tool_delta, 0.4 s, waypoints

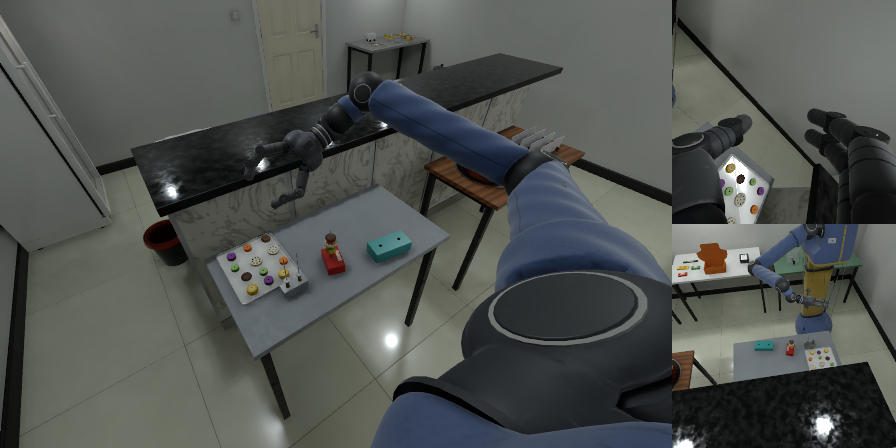R -183 440 624, -74 42 -53, -65 -66 38, 72, tips 0 -54 177, 15 40 178, -15 40 178. Base. Head -38 42. Camera 954, 0 67 74, 100 0 0

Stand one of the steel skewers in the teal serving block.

R451420532491453514472t500519500i500489500m500489500 B500500500
